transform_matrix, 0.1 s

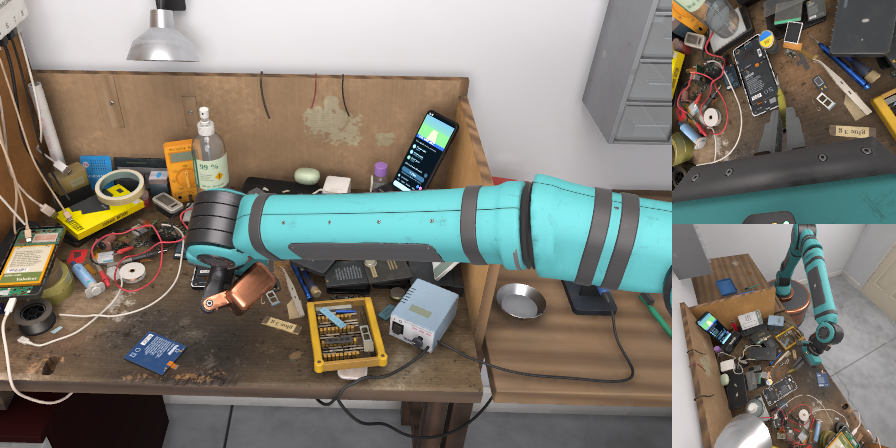R 464 866 69, 54 11 -83, -11 -97 -20, 8. Camera -267 688 745, 79 2 -62, 3 -100 1
matrix: 0.833 -0.111 0.541 0.464 -0.201 -0.973 0.111 0.866 0.515 -0.202 -0.833 0.069; gripper: 0.008

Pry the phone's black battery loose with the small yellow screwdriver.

matrix: 0.764 -0.011 0.645 0.460 -0.051 -0.998 0.044 0.862 0.643 -0.066 -0.763 0.064; gripper: 0.000
